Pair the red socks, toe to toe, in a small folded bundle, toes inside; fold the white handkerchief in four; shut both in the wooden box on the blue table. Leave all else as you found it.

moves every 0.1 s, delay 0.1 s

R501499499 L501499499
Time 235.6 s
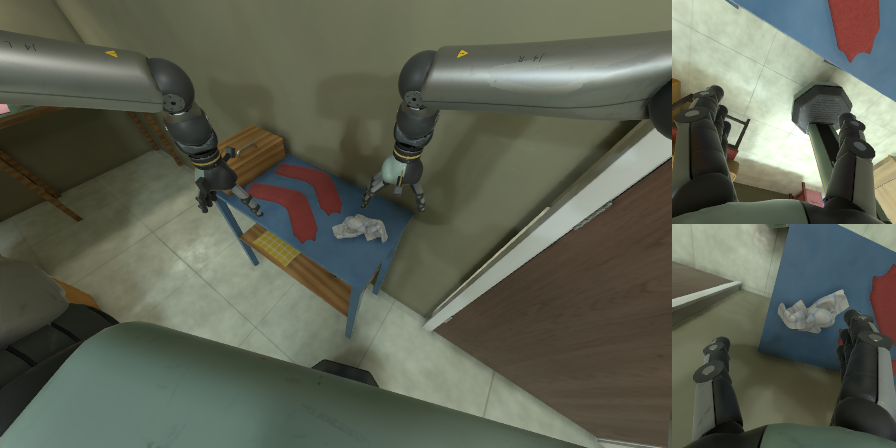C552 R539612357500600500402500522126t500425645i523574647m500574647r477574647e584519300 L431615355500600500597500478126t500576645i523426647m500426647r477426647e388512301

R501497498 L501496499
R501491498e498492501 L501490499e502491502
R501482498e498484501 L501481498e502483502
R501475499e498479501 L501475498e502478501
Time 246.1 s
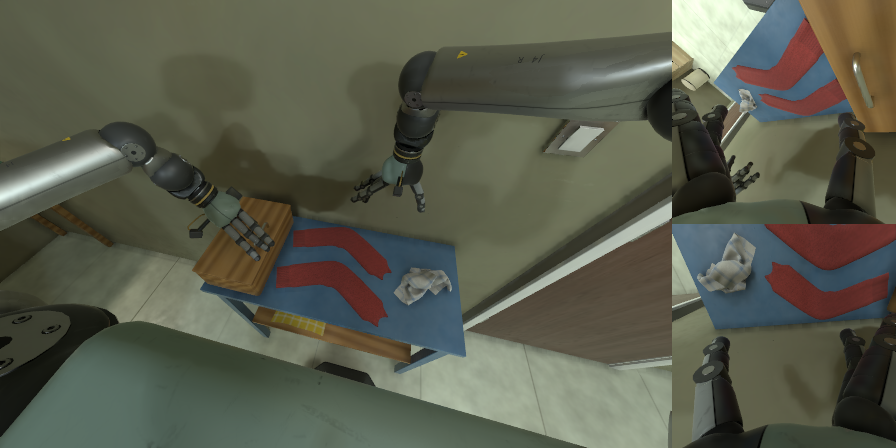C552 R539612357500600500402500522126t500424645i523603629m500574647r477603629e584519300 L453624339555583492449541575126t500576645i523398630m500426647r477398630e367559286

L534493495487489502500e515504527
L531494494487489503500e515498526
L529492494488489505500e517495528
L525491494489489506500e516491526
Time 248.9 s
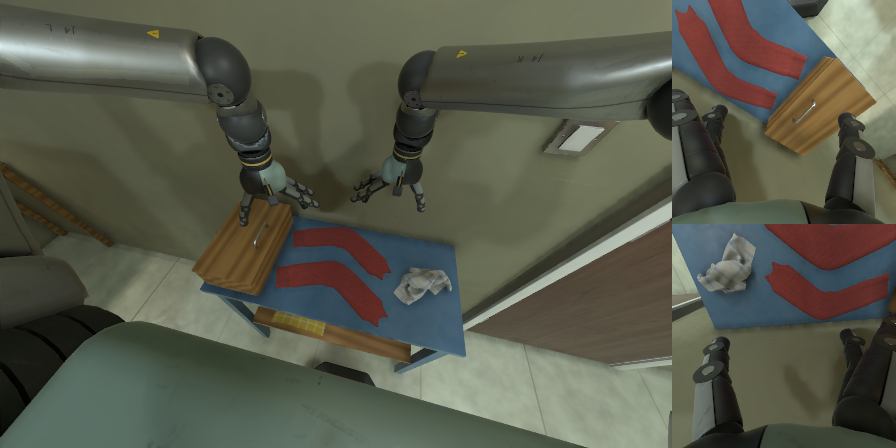C552 R539612356500600500402500522126t500424645i523603629m500574647r477603629e584519300 L463606343500600499407500463126t500576645i523398630m500426647r477398630e399513311

hold
hold
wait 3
L502498498
L502498497
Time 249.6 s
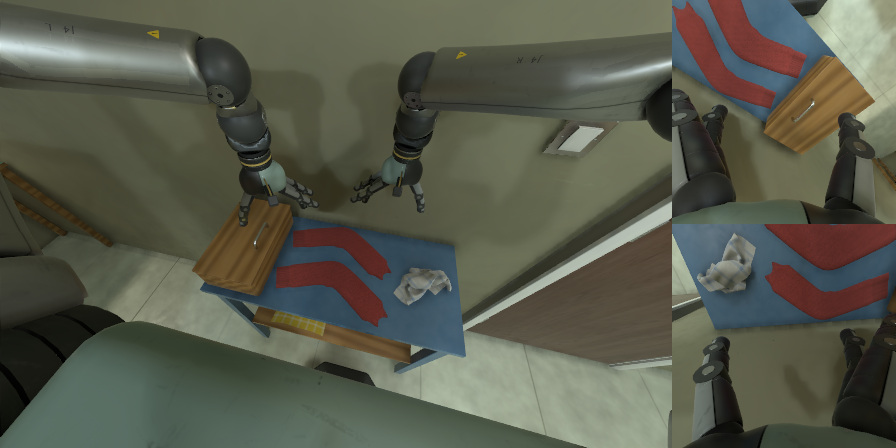C552 R539612356500600500402500522126t500424645i523603629m500574647r477603629e584519300 L463606342500600500407500463126t500576645i523398630m500426647r477398630e399513311

hold
hold
R501513494501508500500t500501500 L503516512500499500500t500499500i500499499m500501500r500499499
R501528490501515501500t500504500m500496500 L507532526500498500500t500496500m500504500
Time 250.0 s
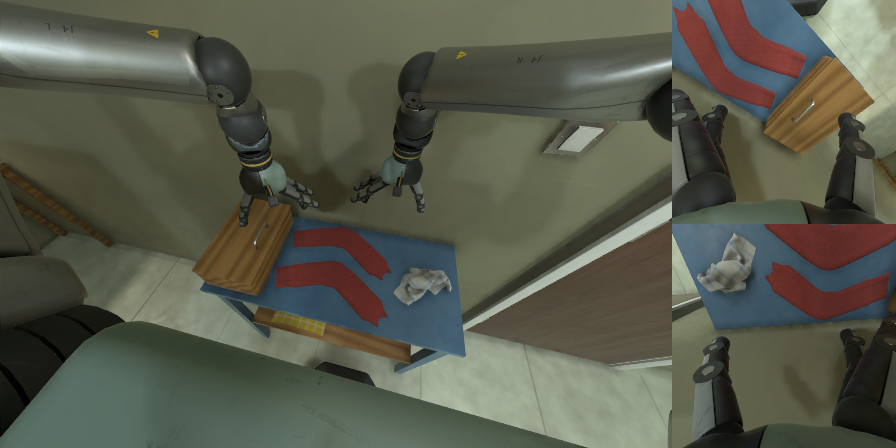C552 R539614356500600500404500526126t500425645i523603629m500574647r477603629e585521301 L464608345500600500407500463126t500575645i523398630m500426647r477399630e400515313

R502535489500518501500t500507500m500493500 L509540532500497500500t500493500m500508500
R503533490501518501500t500510500m500490500 L509538531501497500500t500490500m500510500
R501533488501518501500t500511500m500490500 L507539530501497499500t500489500m500510500
R500531487501518501500t500509500m500489500 L507537529501497499500t500491500m500510500e518529520
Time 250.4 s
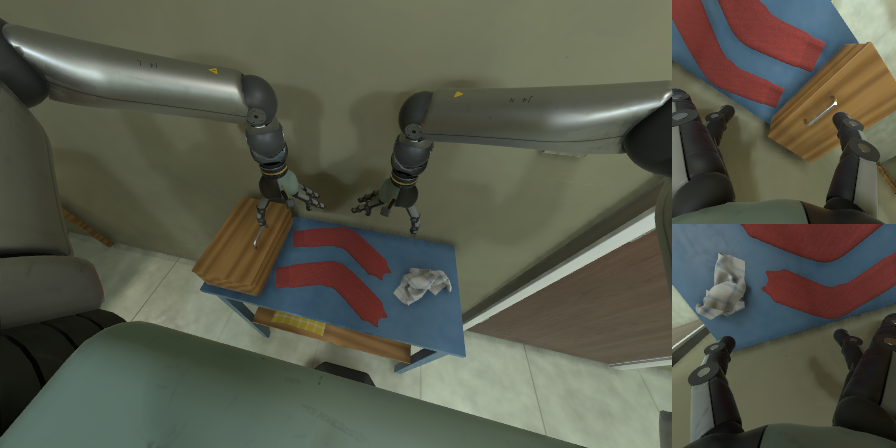C552 R539629351499600501414499551110t500435645i523603629m500563647r477603629e590531302 L467626358500600499409500459110t500565645i523399631m500437647r477399631e408523322

R500532486501518501500t500507499m500489499e508522502 L507538529t500492500m500510500
R501533487501518501500t500506499m500489499e507522502 L508539530502498499500t500494500m500511500e521532518
R502533489501518501500t500506500m500490500e506524502 L508538531502497499500t500494499m500511500e520535516
R502530489500516501500t500507500m500489500e506522501 L507536528501497499500t500494499m500511500
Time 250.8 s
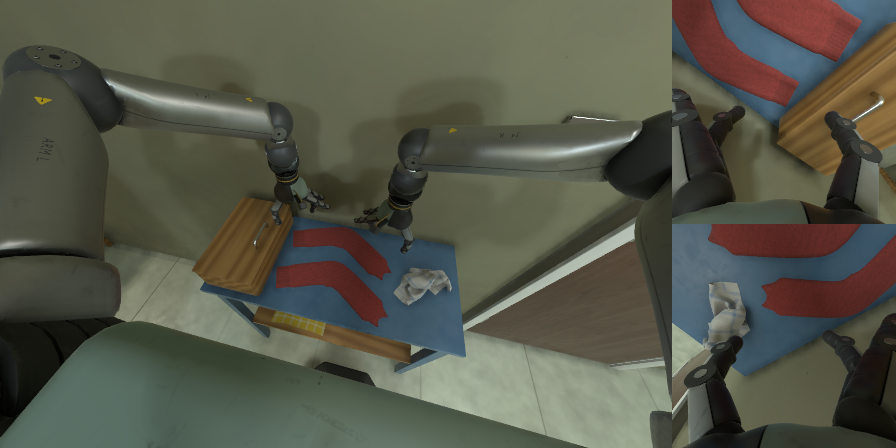C552 R539643347498600502431497572090t500443645i523603629m500550646r477603629e594540303 L470642372501600500410501455090t500557646i523399631m500450647r477399631e417536330

R501519492500510501500t500508500m500489500 L505522517t500493499m500511500
Rt500509500m500488500 L502505505t500492500m500512500
Rt500509500m500495500 Lt500491500m500512500
R500498498t500509500m500495500 Lt500491500m500510500
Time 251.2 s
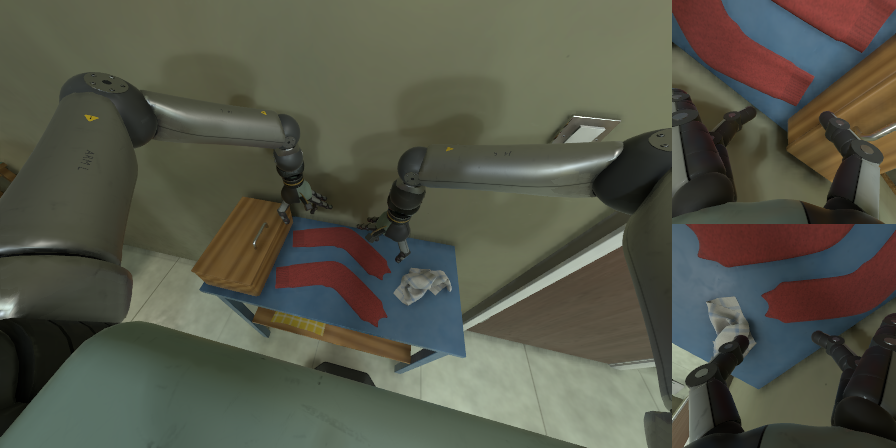C552 R539648345498600502438497578069t500451645i523603629m500538646r477603629e595544303 L471648376502600501411502454068t500549645i523399631m500463647r477399631e420541331

Rt500509500m500496500 L500499498t500491500m500505500
Rt500509499 Lt500491500m500504500
Rt500509499 Lt500491500
R501499499t500505499i500499501m500490498r500499501 Lt500490500
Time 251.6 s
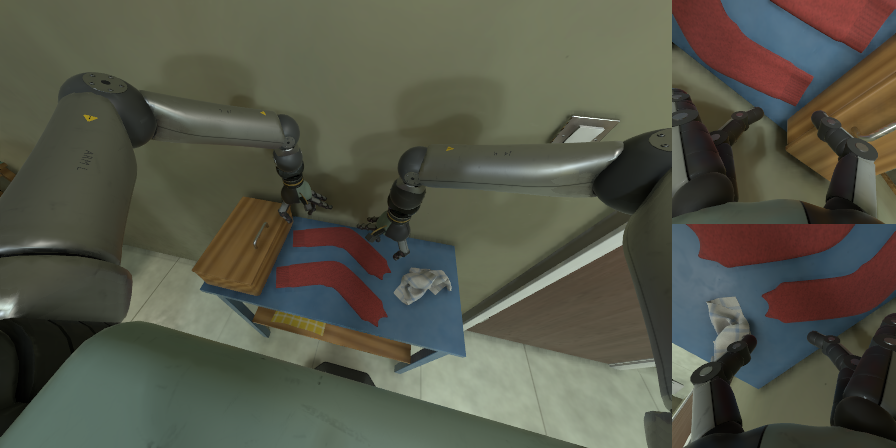C552 R540648345498600502438497578056t500461645i523603629m500535647r477603629e595544303 L471648376502600501411502454053t500540645i523399631m500469647r477399631e420541332

Rt500501500i500499500m500499500r500499500 Lt500497500m500506499
Rt500502500 Lt500491498i500501501m500517495r500501501
Ri500501499m500504501r500501499 Lt500498500i500498498m500499500r500498498
Ri500502498r500502498 Lt500497500
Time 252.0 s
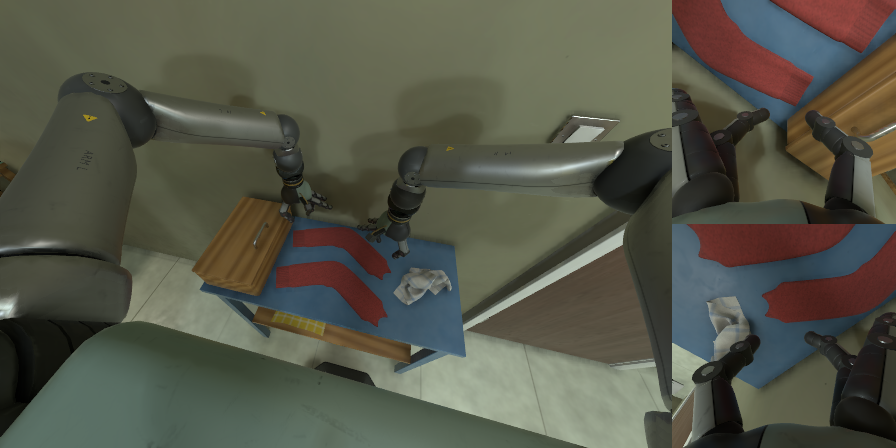C552 R540648345498600502438497578052t500463645i523599632m500533646r477599632e595544303 L471648376502600501411502454035t500532644i523400631m500479644r477400631e420541332

R501509499 L500508499
R501525499i500504496m500501500r500504496 L498524500
R501537499i500504496r500504496 L497535500i500497497r500497497
R501540500 L497538501
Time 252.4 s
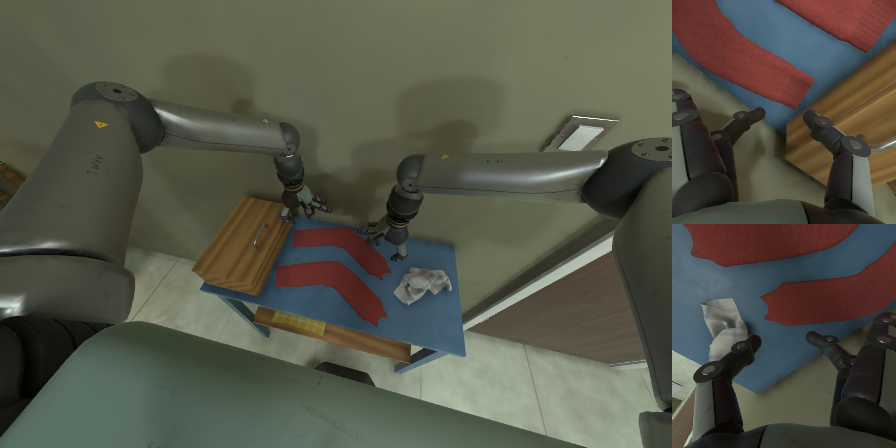C552 R540657345498600502438497578052t500464645i523599632m500534647r477599632e593550304 L470657377502600501411502454044t500532645i523399631m500470647r477399631e421546333

R501538499 L496536500
R500533499e491522503 L497532500
R500529499e491517502 L498528499
R501524499 L499523499
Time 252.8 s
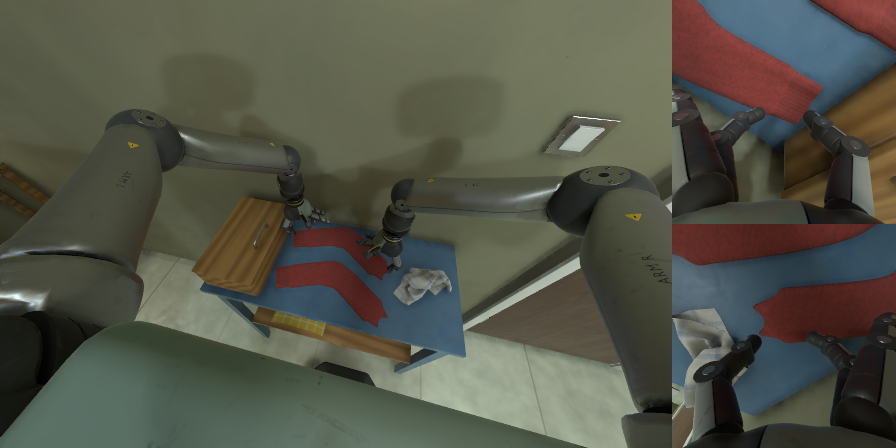C552 R540673345498600502438497578052t500464645i523599632m500534647r477599632e590559305 L469672377502600501411502454044t500532645i523399631m500470647r477399631e424555334

R502520498 L499519499
R500515499 L500515499
R500510499 L500510498
R500505498
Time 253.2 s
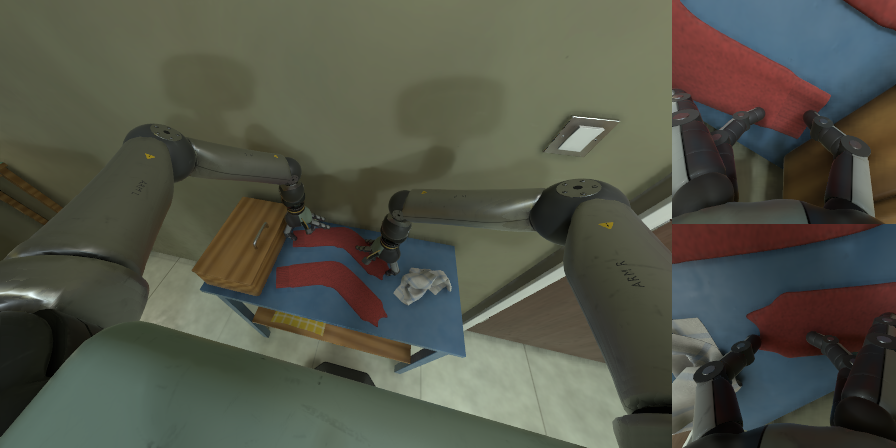C552 R540680345498600502438497578052t500464644i523599632m500534646r477599632e588564305 L469679377502600501411502454044t500532645i523399631m500470647r477399631e426560334

L501500499
Rt500500501 Le506500502
hold
hold
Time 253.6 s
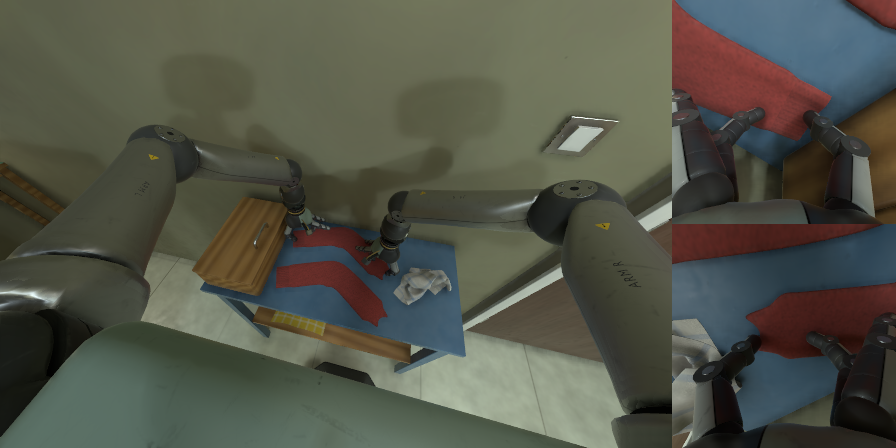C552 R540680346498600502438497578052t500464644i523599632m500534646r477599632e588564305 L469679377502600501411502454044t500532645i523399631m500470647r477399631e427560334

hold
Rt500500501 L500501499
L500503499
Le501507500
L500502499500500500500
Rt500500501
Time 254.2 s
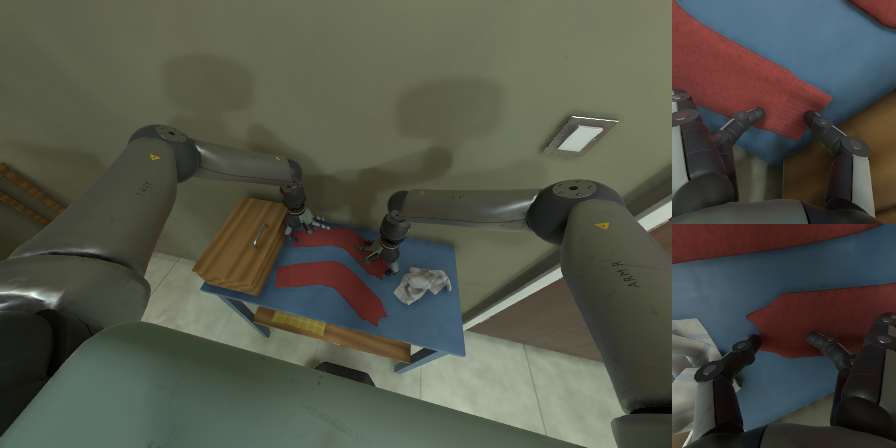C552 R540680346498600502438497578052t500465645i523599632m500534646r477599632e588564306 L469679378501600501411502454044t500532645i523399631m500470647r477399631e426561335

Rm500500501
hold
R500502499
Rt500502500i500503497m500498500r500503497 L500501499t500499501i500498498m500502500r500498498
R500502500t500506500m500495500 L501501499t500495500m500505500
R499502500m500494500 L502501499
R498502501 L503502499t500495500m500505500
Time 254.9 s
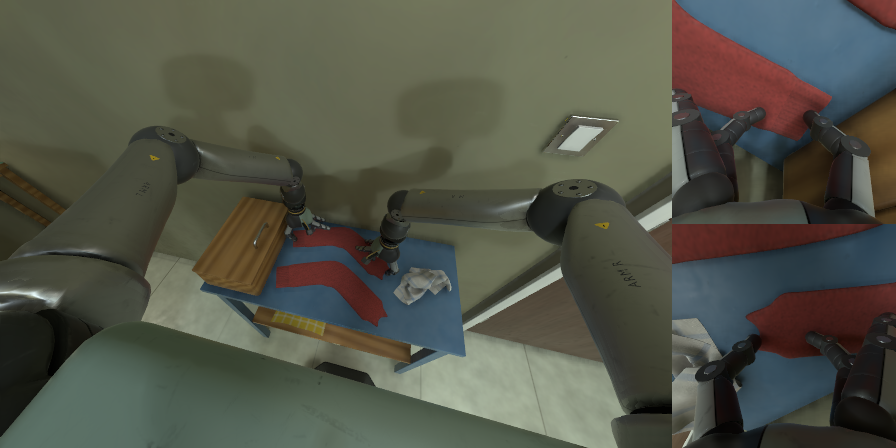C552 R540679346498600502438497578049t500465645i523599633m500532647r477599633e588564306 L469679378501600501411501454040t500531645i523400631m500473647r477400632e427561335

R498502501t500506500m500494500 L503502500t500495500m500505500
R498502502t500506500m500494500 L503501500t500495500m500505500
R498502502m500494500 L503501499t500495500m500505500
R498502502t500506499m500494499 L503502499t500495500m500505500
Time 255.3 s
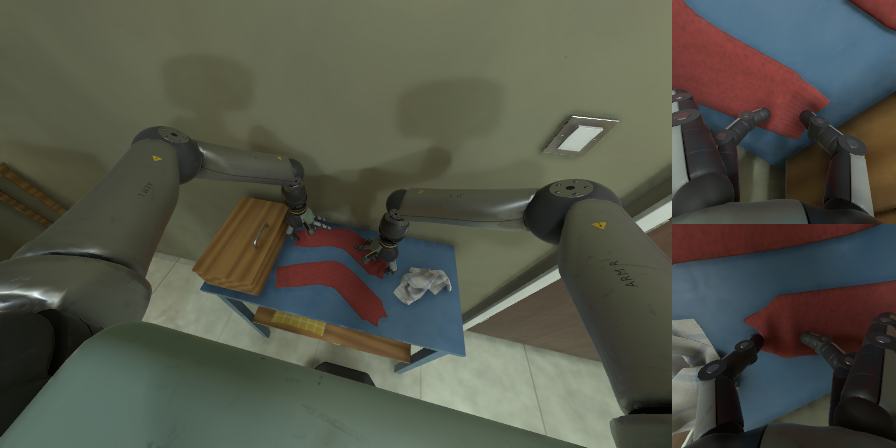C552 R539679347498600502438497578040t500468646i523598633m500526647r477598633e587564306 L470679378501600501411501454031t500526645i523400632m500478647r477400632e428561335

R498502501t500506499m500494499 L503502499t500495500m500505500
R498502501t500506500m500494500 L503501499m500505500
R498502502 L503501499t500496500m500505500
R498502502t500505500m500495500 L503501499t500496500m500505500
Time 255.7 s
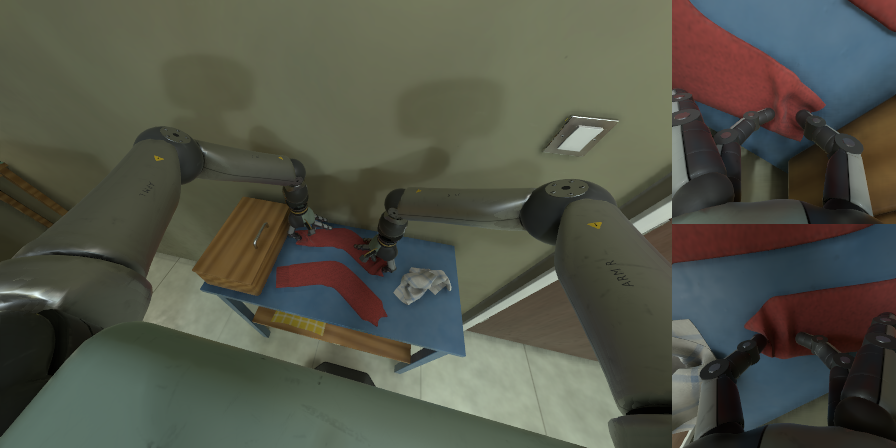C552 R538679348498600502438497578030t500472645i523598633m500520647r477598633e586564306 L471679378501600501411501454021t500522645i523400632m500483647r477400632e428561335

R498502501t500506500m500495500 L503501499t500496500m500505500
R498502502m500495500 L503501499t500496500m500505500
R498502502t500506500m500495500 L503501499t500496500m500505500
R498502501t500506500m500495500 L503501499t500496501m500505500
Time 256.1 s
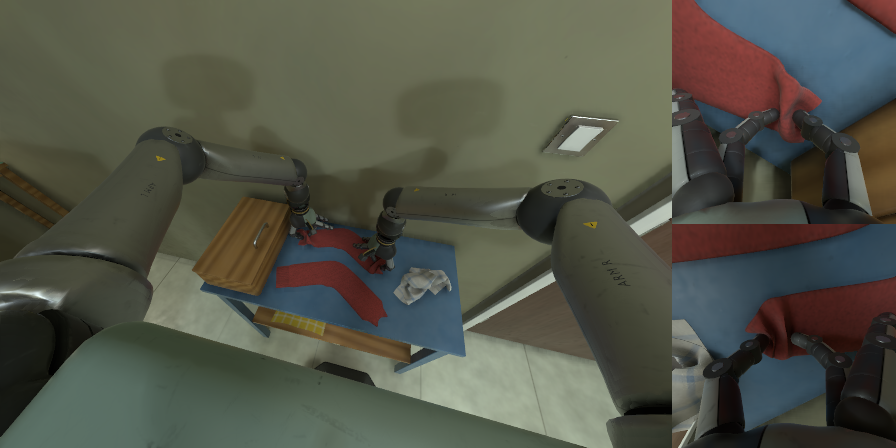C552 R537679349498600502438497578022t500475645i523598633m500515647r477598633e584565307 L472679378501600501411502454012t500518644i523400632m500489647r477400632e429561335

R498502501t500506499m500495500 L503501499t500496501m500505500
R498502502t500506499m500495500 L503501499t500496500m500505500
R498502502t500506500m500495500 L503502499t500495500m500505500
R498502501t500505500m500495500 L503502499t500495500m500505500
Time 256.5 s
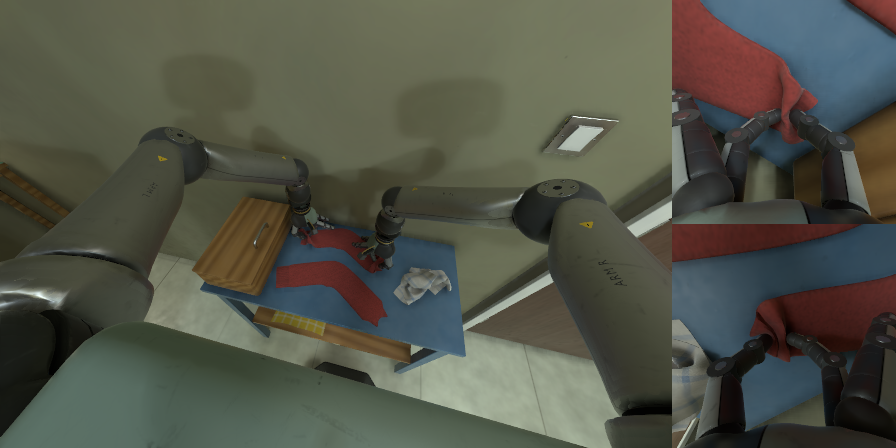C552 R537679350498600502438497578012t500479645i523598633m500509646r477598633e583565307 L473679378501600501411502454003t500514645i523400632m500494647r477400632e430561335

R499502501t500505500m500496500 L503502498t500500501m500506500
R499502500t500506500m500495500 Lt500494498i500498498m500509496r500498498
Rt500506500m500495500 Lt500484493i500501500m500523487r500501500
Rt500506500m500495500 Lt500474487i500503503m500534476r500503503
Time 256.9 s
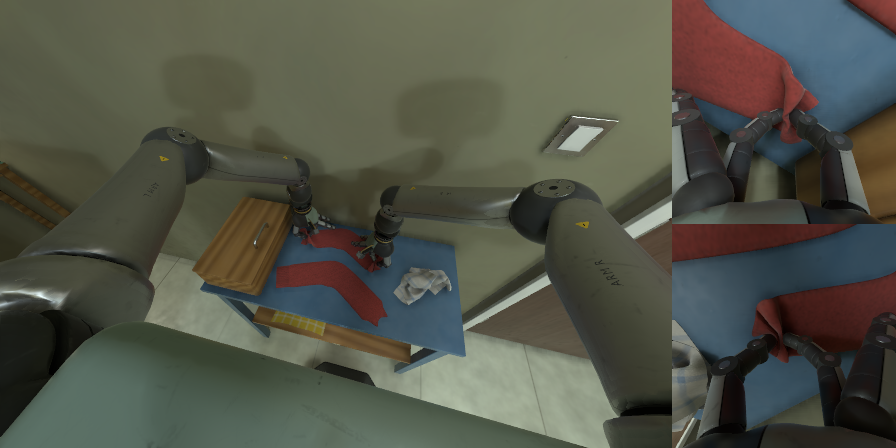C552 R536679351498600502438497578004t500483645i523598633m500505647r477598633e583565307 L474679378501600501411502454001t500514646i523401632m500496647r477401632e431561335

R500500498t500507499 L501500498t500473485i500505504m500537473r500505504
R500490496t500508499m500499499 L500489496i500505504r500505504
R499477494t500507497m500491496e507485500 L499477493i500505504r500505504
R498468491t500516493i500501499m500476487r500501499e508478500 L499467491i500505503r500505503
